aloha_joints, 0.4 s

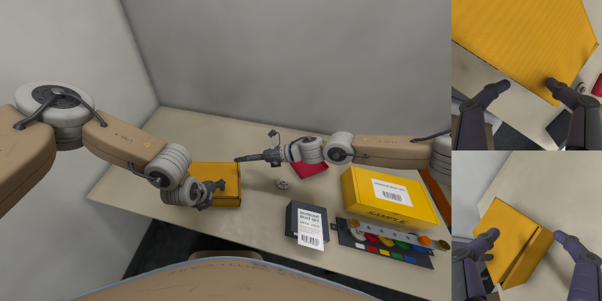R joints 73 36 -111 86 -7 10 -154, 462 -75 133, 25 78 -57, 48 -62 -62, 79, tips 0 -48 146, 0 48 147. L joints 85 6 -120 112 -49 -38 -39, 331 37 95, 33 -27 -91, 62 -66 42, 51, tips 0 35 146, 0 -32 146. Torso joints 597. Base. Head 0 52. Camera 93 -1 660, 62 0 -79, 0 -100 0
[1.489, 0.101, -2.100, 1.954, -0.856, -0.662, -0.679, 0.40, 0.000, 0.035, 0.146, 0.000, -0.032, 0.146, 1.266, 0.625, -1.935, 1.504, -0.128, 0.183, -2.685, 0.63, 0.000, -0.048, 0.146, 0.000, 0.048, 0.147, 0.597, 0.000, 0.000, 0.000, 0.001, 0.901]

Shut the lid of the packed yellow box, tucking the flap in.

[1.437, 0.101, -2.130, 1.907, -0.796, -0.685, -0.748, 0.38, 0.000, 0.033, 0.146, 0.000, -0.032, 0.146, 1.293, 0.810, -1.891, 1.659, -0.193, 0.164, -2.497, 0.63, 0.000, -0.048, 0.146, 0.000, 0.047, 0.147, 0.597, 0.000, 0.000, 0.000, 0.001, 0.901]
